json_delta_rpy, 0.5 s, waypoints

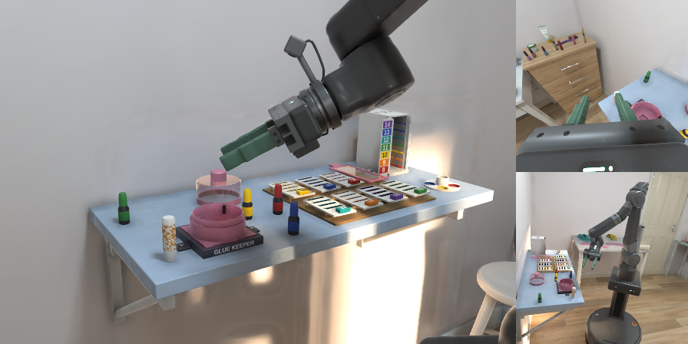R 398 -256 178, 88 0 -48, -1 -100 -2, 48. Camera 400 375 333, -6 -96 -27, -100 6 1

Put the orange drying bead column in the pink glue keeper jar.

{"arm": {"position": {"x": 68.1, "y": -35.3, "z": -97.3}, "rotation": {"roll": -1.0, "pitch": 6.9, "yaw": -19.2}}}
